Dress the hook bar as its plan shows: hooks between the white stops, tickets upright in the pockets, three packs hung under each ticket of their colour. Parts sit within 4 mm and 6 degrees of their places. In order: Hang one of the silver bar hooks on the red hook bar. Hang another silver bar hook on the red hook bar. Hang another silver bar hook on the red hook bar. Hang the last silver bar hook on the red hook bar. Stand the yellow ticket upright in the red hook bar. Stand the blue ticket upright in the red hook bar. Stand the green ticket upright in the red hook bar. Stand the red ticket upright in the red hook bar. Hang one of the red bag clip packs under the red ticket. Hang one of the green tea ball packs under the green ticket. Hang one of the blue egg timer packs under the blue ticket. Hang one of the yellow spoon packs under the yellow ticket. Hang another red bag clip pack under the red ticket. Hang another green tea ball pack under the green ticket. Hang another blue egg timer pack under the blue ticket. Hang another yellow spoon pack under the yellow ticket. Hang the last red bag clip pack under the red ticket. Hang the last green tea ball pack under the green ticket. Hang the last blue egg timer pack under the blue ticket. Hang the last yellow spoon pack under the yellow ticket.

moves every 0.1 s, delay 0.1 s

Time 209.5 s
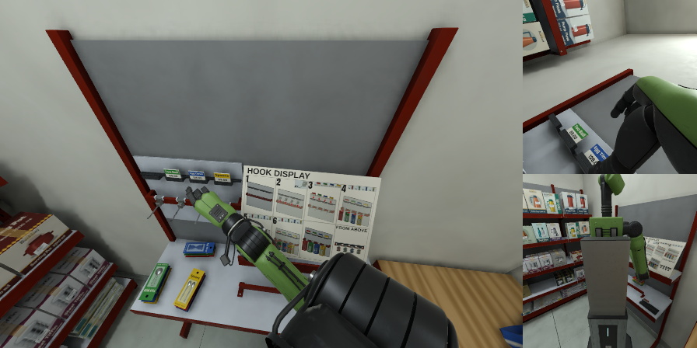C538 R455600340443529577448415493048t515503625i514590625m506543574r490540565e556635270 E456538

R522527462499488501500
R522532466497490500500
R522536471495492498500
R522538475494494496500
R522539479495495494500
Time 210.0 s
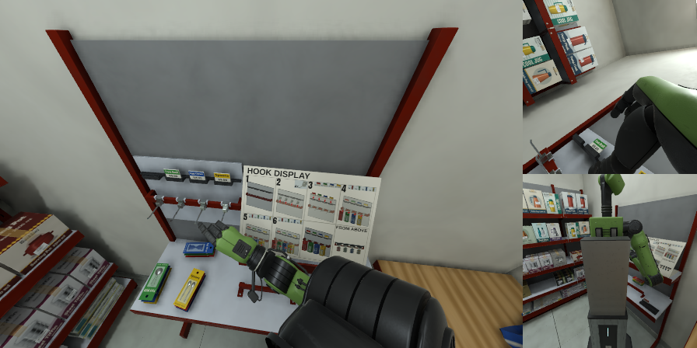C538 R466615321430532563450414488048t515503625i514590625m506543574r490540565e578624258 E456538

R522540483495497493500
R521540487495498492500
R521539489495499492500
R521538491495500491500
R521538492495501490500
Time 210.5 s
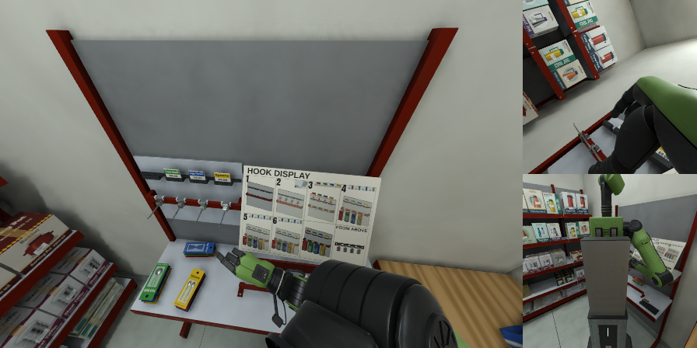C538 R478637312432546557440421493048t515503625i514590625m506543574r490540565e588615253 E456538

R522539493496501490500
R524540494497501489500
R526542494496502488500
R528542494496502488500
R530542494497502488500
